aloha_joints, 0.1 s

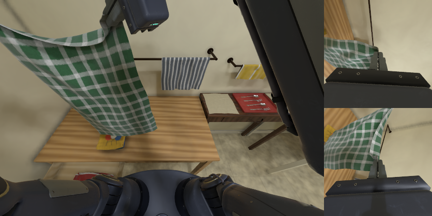R joints -115 27 -87 58 -153 -71 80, 325 101 1556, 56 66 -50, 38 33 87, 2. L joints 72 -21 11 59 58 97 35, 324 382 1555, 88 -24 -42, 40 -11 91, 2. Torso joints 587. Base. Head 0 49. Camera 49 1 1598, 66 0 -75, 0 -100 0
[1.258, -0.370, 0.196, 1.025, 1.011, 1.691, 0.608, 0.02, -2.010, 0.463, -1.524, 1.015, -2.671, -1.238, 1.404, 0.02, 0.587, 0.000, 0.000, 0.000, 0.000, 0.851]

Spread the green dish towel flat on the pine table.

[1.261, -0.366, 0.207, 1.023, 1.007, 1.684, 0.611, 0.00, -2.003, 0.458, -1.518, 1.020, -2.665, -1.227, 1.398, 0.00, 0.587, 0.000, 0.000, 0.000, -0.002, 0.851]
